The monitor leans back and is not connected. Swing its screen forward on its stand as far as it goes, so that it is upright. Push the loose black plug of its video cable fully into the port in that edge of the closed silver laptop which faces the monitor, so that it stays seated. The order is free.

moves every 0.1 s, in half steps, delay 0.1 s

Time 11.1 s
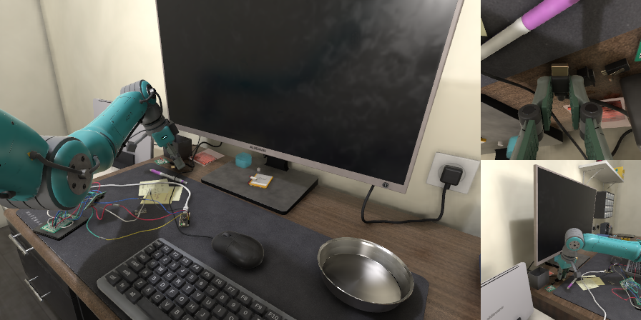C524 R456591450537591519454500589016

hold
R499500496
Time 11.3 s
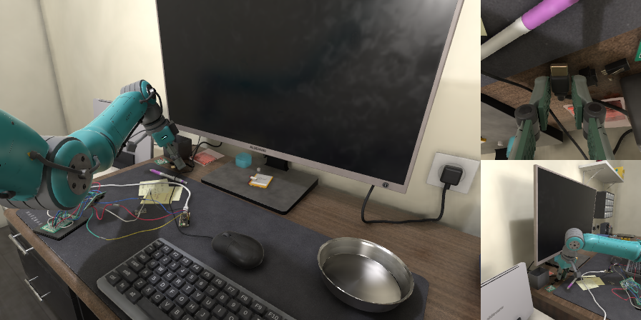C524 R456591450538591519454500589028

R499498496499502502500
R499498496497508505500
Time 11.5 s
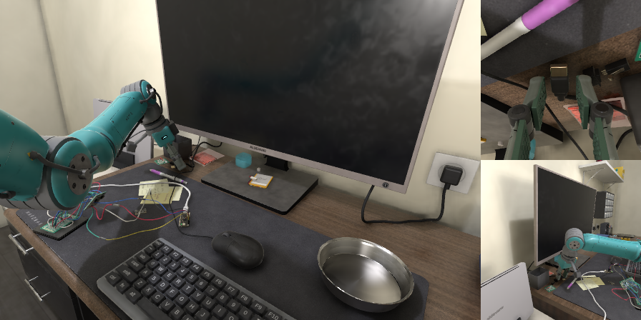C524 R456591450537591519454500589030

R499498496496516509500
R499496496494524516500
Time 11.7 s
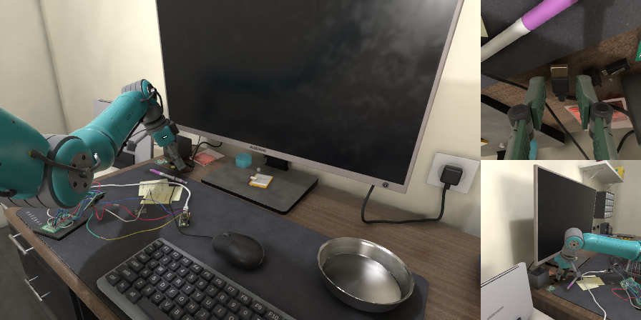C524 R456591450536591518457500590030

R499494496494524516500
R499492496495518514500
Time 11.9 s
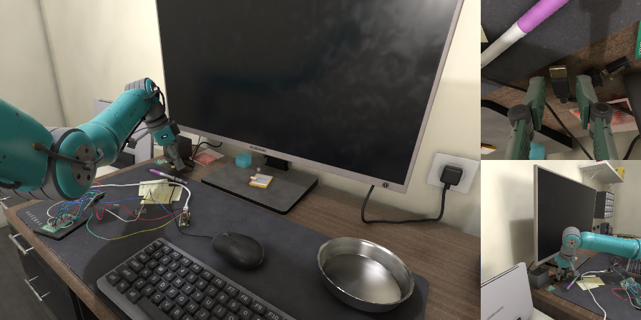C524 R456591450531594511467500594030

R499492496496512509500
R499496498
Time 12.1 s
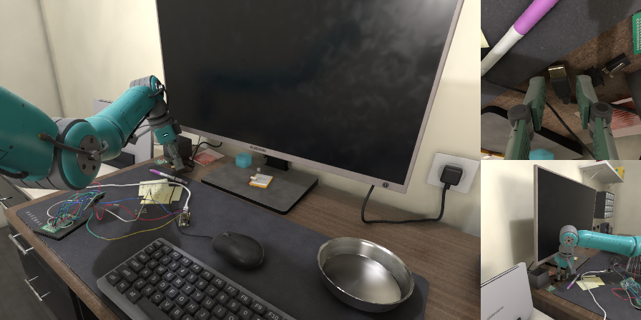C524 R456591450528596509471500596030

hold
hold
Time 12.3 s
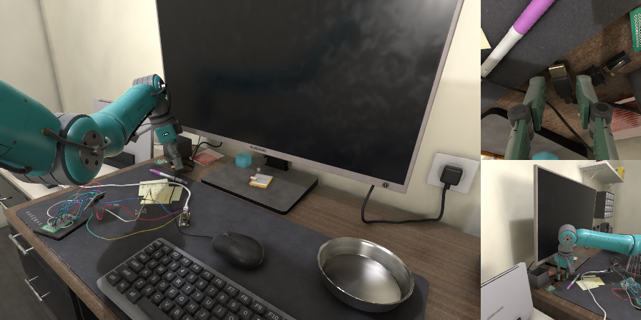C524 R456591449527596507474500596030

hold
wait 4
R502500501500500500497
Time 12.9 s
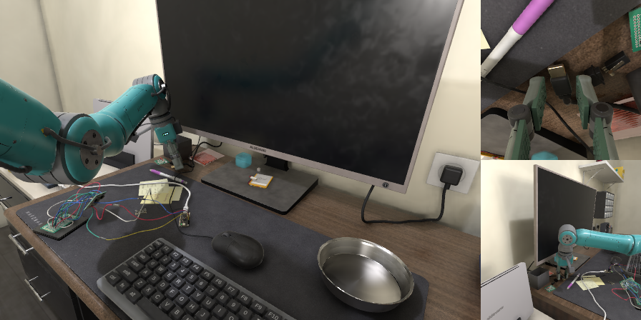C524 R456590450527596507474500596030

R505502503500500500471
hold
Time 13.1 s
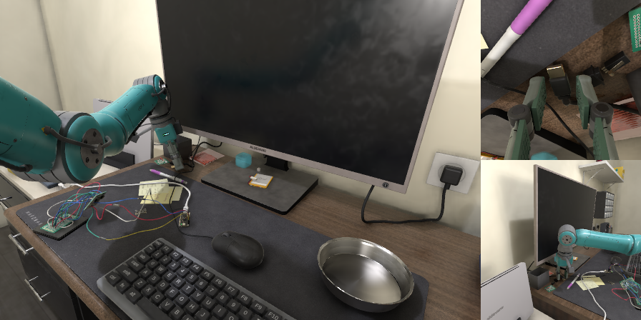C524 R456591450527596507474500596030

hold
hold
